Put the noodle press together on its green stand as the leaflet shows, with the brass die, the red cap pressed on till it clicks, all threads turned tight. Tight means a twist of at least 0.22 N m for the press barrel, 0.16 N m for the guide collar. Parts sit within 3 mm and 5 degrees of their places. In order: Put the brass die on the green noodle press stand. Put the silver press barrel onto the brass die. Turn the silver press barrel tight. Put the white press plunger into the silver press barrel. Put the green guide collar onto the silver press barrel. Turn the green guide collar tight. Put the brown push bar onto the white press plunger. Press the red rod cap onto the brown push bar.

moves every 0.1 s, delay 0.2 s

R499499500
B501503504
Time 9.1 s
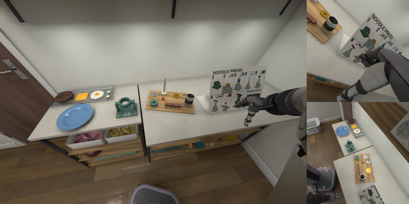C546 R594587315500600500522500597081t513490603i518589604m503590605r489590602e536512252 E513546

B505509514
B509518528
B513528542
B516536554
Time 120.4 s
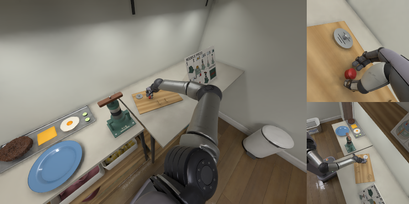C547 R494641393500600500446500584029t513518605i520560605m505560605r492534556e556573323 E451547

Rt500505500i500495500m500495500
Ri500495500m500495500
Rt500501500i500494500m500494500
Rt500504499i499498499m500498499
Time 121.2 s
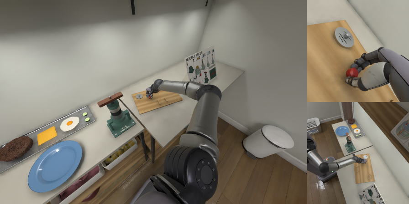C547 R494642393500600500446500584016t513525605i520553605m505553605r492534555e556573323 E451547

R498467497i499493498r500500498
R496456494r500500498
R490446487r500500498
R484442479
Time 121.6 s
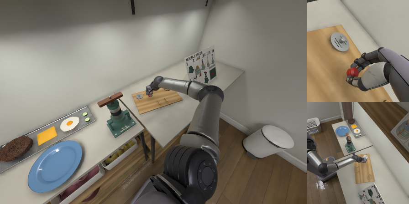C547 R493634392500600500446500584014t513526604i520553605m505553605r492534552e558573322 E451547

R477443470r500500498
R473447464
R469451460
R467454457r500501498
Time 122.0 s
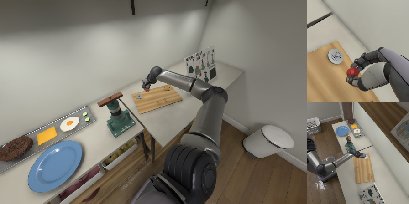C547 R488616385500600500446500584014t513526604i520553605m505553605r492534550e561573320 E451547

R466456456
R466456456
R466456456
R466456456m500494498r500501499e480471504
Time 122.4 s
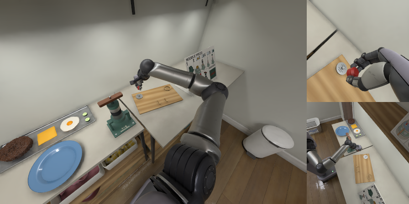C547 R477600371500600500446500584014t513526604i520553605m505553605r492535548e559568321 E451547

R466457455
R466457455
R466457455
R465459454
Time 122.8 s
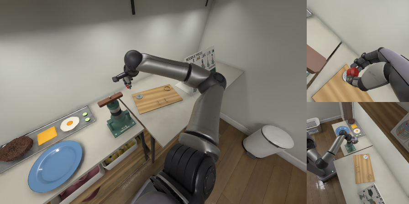C547 R466586357500600500446500584014t513526604i520553605m505554605r492535547e552558322 E451547

R464465453
R466478456
R475501467e479485498
R485518480e489499502
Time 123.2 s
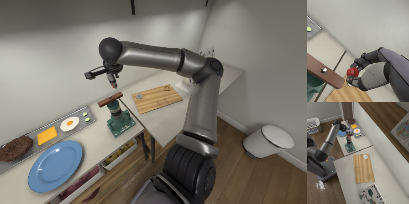C547 R454573342500600500446500584014t513526604i520553605m505554605r492536547e543545321 E451547

R494524491
R498518497
R499510498
hold
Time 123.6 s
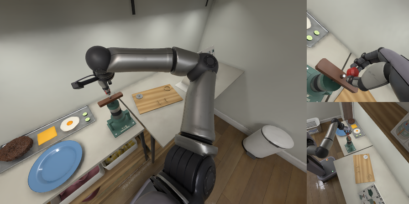C547 R449577335500600500446500584014t513526604i520553605m505554605r492536547e538542321 E451547

hold
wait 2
R500501499
R501503499
R501506499
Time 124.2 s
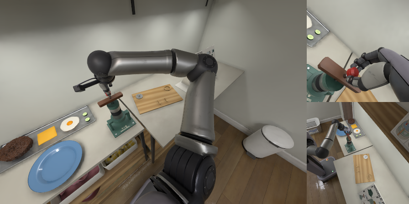C547 R449579335500600500446500584014t513526604i520553605m505554605r492536547e537542321 E451547

R500506499
R500507499
R500507498
R500507498
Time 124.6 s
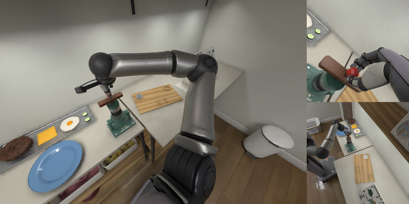C547 R449581335500600500446500584014t513526604i520553605m505554605r492536547e538543321 E451547

R500506499
R499504499
hold
R499501499
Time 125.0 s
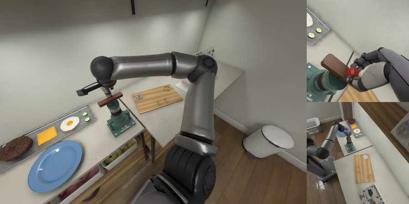C547 R450583335500600500446500584014t513526604i520553605m505554605r492536547e538543322 E451547

hold
hold
Rt503518494i498491497m499490496
R500502499t503523491i498488496m499488495r500501500
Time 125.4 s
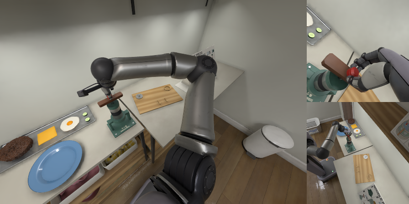C547 R449584335500600500446500584014t513526604i520553605m505554605r492536547e538544322 E451547

Rt503524491
R500503499t503524490i498488496
R500504499
R499505499
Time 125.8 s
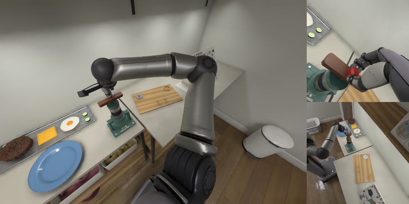C547 R449584335500600500446500584013t513527604i521552605m504552605r492536547e538544322 E451547

R499506500
R499507500
R499507500
R499508499
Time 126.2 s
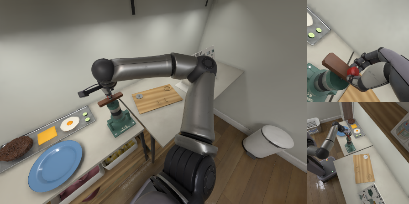C547 R449585335499600500446500584012t514528604i520553605m504553605r492536547e538544322 E451547

R499509500t502522491
R499510500
R499510500
hold
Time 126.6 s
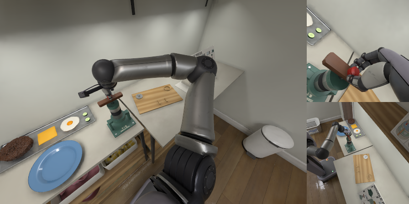C547 R449585335499600501446499584012t514528604i520553605m504552604r492536547e538544322 E451547

R498501501500500500500
R498501500500500499500
hold
R499501500
hold
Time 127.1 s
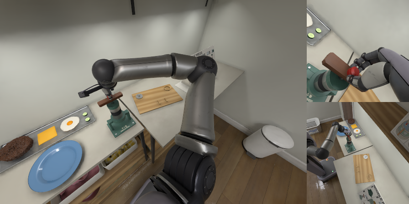C547 R449585335499600501446499584012t513527604i520552605m504552605r492536547e538544322 E451547

hold
R499500499499500499500t501518493i498491497m500492496
R499498499t500506498i499497499m500497499
R499493499t500499500i500501500m500501500
R500487499t500498500i500502500m500502500
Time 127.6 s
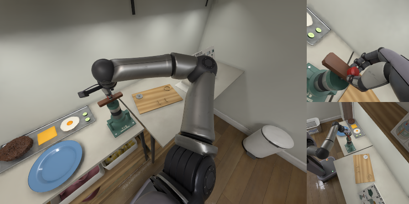C547 R449585335499600500447499585013t513527604i520553605m504552605r492536547e538544322 E451547

R501477498t500498500i500503500m500503500
R505469495t500497500i500504500m500504500
R515469489t500488500i500512500m500512500r500499504
R525473484t500483500i500516500m501516500r500497505
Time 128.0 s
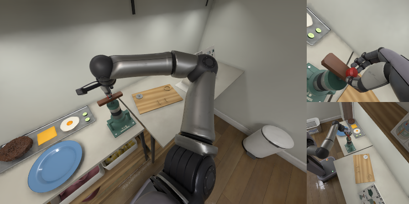C547 R450581335500600500447500585018t513524604i520555605m504555605r492536547e538542321 E451547

R531481481r500498505e526509497
R531489480r500499504e524515500
R526495483r500500504e519517502
R519498487e514515502
